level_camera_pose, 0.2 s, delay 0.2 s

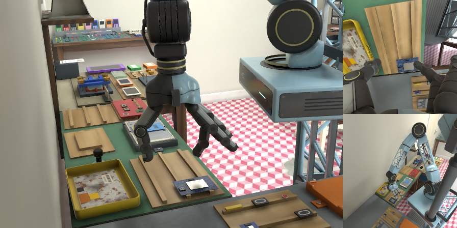R -4 358 785, 1 100 0, 99 -1 12, 87, tips 0 -63 176, 30 125 157, 0 48 177, -30 121 160. Base. Camera 442, -1 33 94, 100 4 0
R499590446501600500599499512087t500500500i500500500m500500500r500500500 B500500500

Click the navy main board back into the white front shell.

R508594440500600500596500529058t500514499m500483482r500505496
